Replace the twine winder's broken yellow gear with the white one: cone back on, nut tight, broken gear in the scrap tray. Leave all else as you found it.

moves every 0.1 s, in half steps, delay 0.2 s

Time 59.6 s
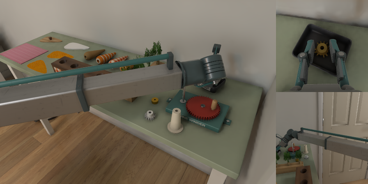C539 R563612410529565571593500462033e522577365

R494378497
R485372492500502500500
R465386479500510500504
R437414459500518500500
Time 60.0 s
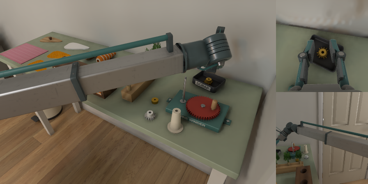C539 R562595410529565571593500462033e522563365

R414446443500524500506
R396472433500528500500
R391488430500532500504
R388498427500532500500
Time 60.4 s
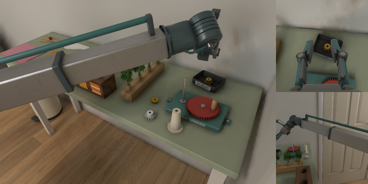C539 R552581403536565567588500453039e511549362

R388500427501532499503
R388500424500532500500
R388500427500532500500
R388500427500532500500
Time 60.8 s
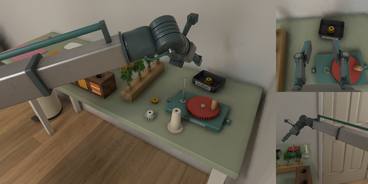C539 R534581392547564560579500438045e486548354

R388502427500532500505
R386500426500532500500
R388504427500532500503
R388512427500532500500
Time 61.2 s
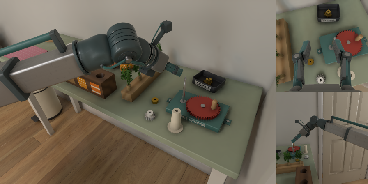C539 R516581379558564550566500425050e462549348

R401536434500528500500
R421568447500522500500
R447588466499516501500
R472592483
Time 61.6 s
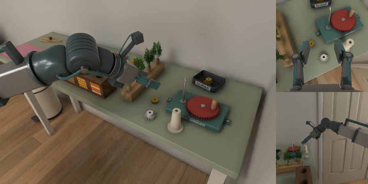C539 R498584368566564540552500415053e439551342

R488574492
R497544497
hold
hold
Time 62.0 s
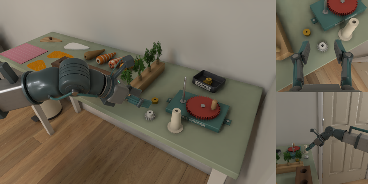C539 R493597364567564536548500412053e430563340

R500502500
hold
R501506501500500500492
R510530507
R520556510500498500485
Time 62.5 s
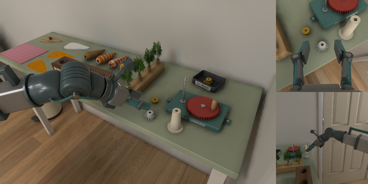C539 R493599364567565536548500412053e430565340

R526572513
R526572513
R520558510
R515544508
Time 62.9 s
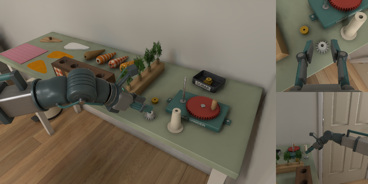C539 R496606366567565537548500412038e433571341

R509526505
hold
hold
R500502500500500500475
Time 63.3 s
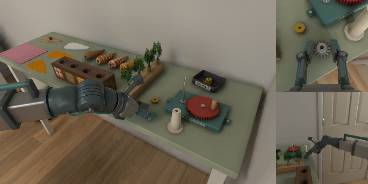C539 R498614367567565537548500412038e436578343

hold
R500500500
hold
hold
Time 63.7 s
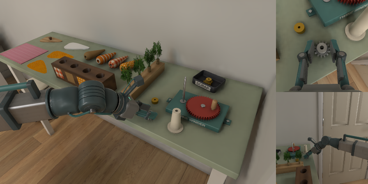C539 R499615367567565537548500412030e436578343

hold
hold
hold
R500468500
R501436501
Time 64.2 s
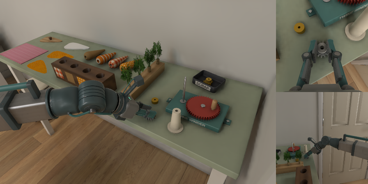C539 R499615367567565537548500412021e436578343

R504400501
R512384505
R533382514500502500500
R558390523
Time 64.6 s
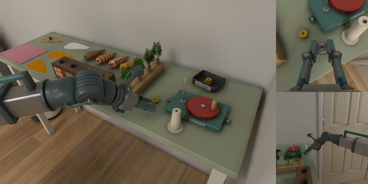C539 R499604367567565537548500412021e436571343

R584410533501506499500
R601426541501506499500
R610438546501508499500
R611446544500508500500
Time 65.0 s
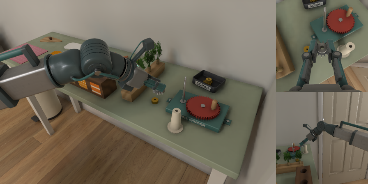C539 R509587371567565536547500412021e444556346

R597466539
R575484531500504500500
R546498518
R522502509
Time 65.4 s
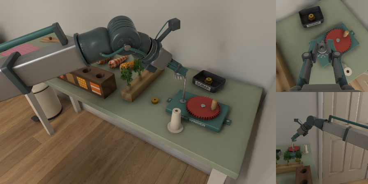C539 R526579379569565533543500410021e461547354

hold
hold
hold
R500500500500498500500
R500500500500494500500
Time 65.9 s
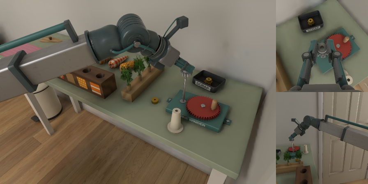C539 R530579380569565533543500410021e467547357

R501502499500492500500
R501502499500490500500
R501502499500490500500
R500500500500490500500
R500500500500490500500
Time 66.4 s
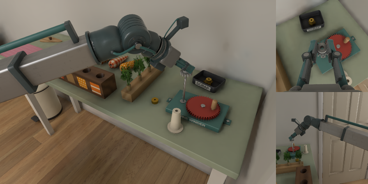C539 R530579380568565535546500411021e467547355

R500500500500490500500
R500502500500490500500
R500502500500490500500
R499502499500490500500
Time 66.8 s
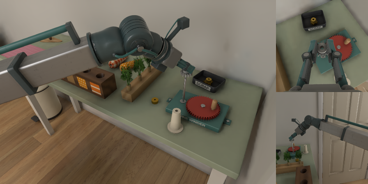C539 R530579380566565539551500414021e469547353

R499500499500490500500
R499500499500492500500
R500502500500492500500
R501502499500490500500
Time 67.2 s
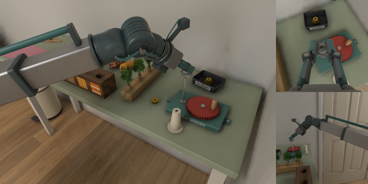C539 R530579380563565542556500417021e470548352

R501502499500490500500
R500502500500490500500
R500502500500490500500
R500506500500492500500
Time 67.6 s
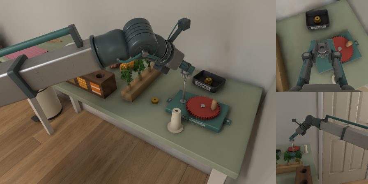C539 R530580380561565546560500420021e471548350

R500512500500494500500
R500524500
R500534500
R500550500
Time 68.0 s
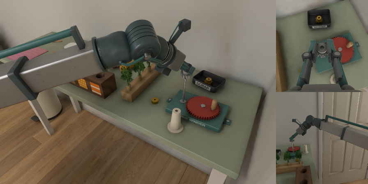C539 R530581380559565548564500423021e472548349

R500566500
R500586500
R500600500
R500596500
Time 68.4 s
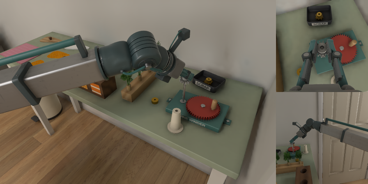C539 R530588380559565549564500423021e472555348

R500584500
R499564499
R499548499
hold
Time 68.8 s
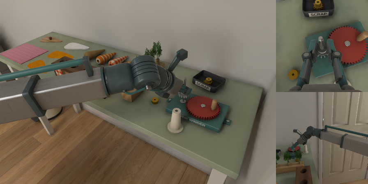C539 R530603380559565549564500423021e472568348

R500514500
hold
hold
hold
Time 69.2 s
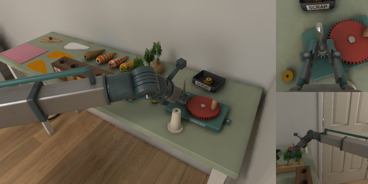C539 R530609380559565549564500423020e472573348

hold
R500502500500500500519
hold
hold
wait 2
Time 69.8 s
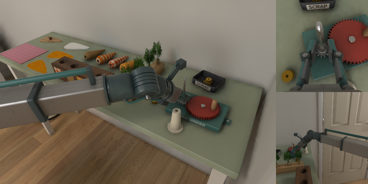C539 R530610380559565549564500423029e472574348

hold
R494486495
R482466484
R466442466500502500504
R452426448500508500500
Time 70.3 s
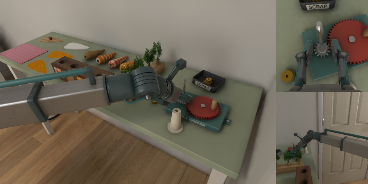C539 R530609380559565549564500423040e472573348

R447428430500516500512
R448440417500526500500
R452456410500534500511
R456468406500538500500
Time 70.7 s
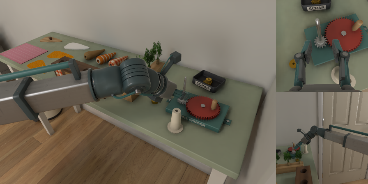C539 R523599372560565547561500421049e464564343

R462486414500536500507
R470504432500530500500
R481512456500522500500
R490512475
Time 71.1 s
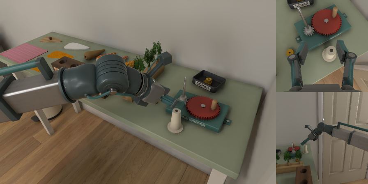C539 R516593358568565534545500411064e452560336

hold
hold
hold
hold
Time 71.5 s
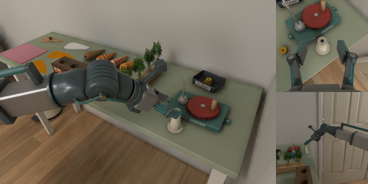C539 R513594352571565528536500407064e448561334

R510530504500500500492
R519556509500500500484
R527574511
R526574510
R520560508
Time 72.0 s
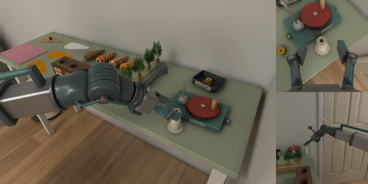C539 R515598352571565528536500407064e449564335

R516544506
R509526505
hold
R501504501
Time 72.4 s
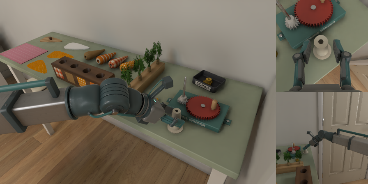C539 R518609354571565528536500407048e453573336

R500502500500500500475
hold
hold
hold
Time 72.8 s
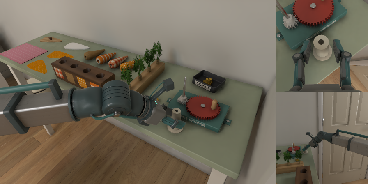C539 R519610354571565528536500407048e454574336

hold
hold
hold
R500500500500500500492
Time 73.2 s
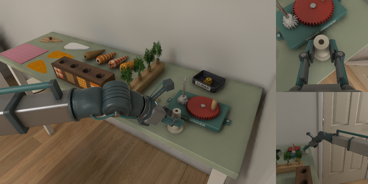C539 R519610354571565528536500407030e454574336

hold
hold
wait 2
R500470500
R500436500
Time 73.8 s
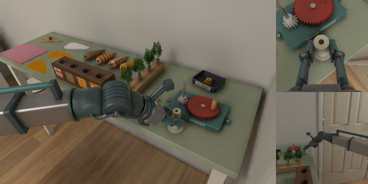C539 R519610354571565528536500407029e454574336

R500402500
R501384501
R506376514
R513378531499498499500
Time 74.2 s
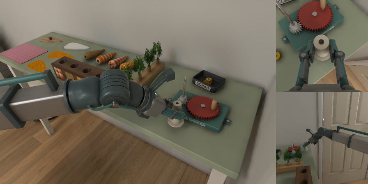C539 R519600354571565528536500407029e454568336

R524394557499496499500
R535414581500494500500
R543436599501494499500
R546452607501494499500
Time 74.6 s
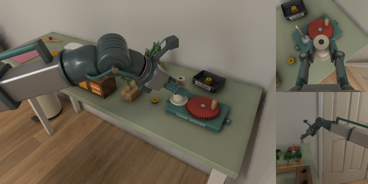C539 R521581360571565528537499407029e456551340

R540476596500494500500
R532494575
R519504544500496500500
R508506521
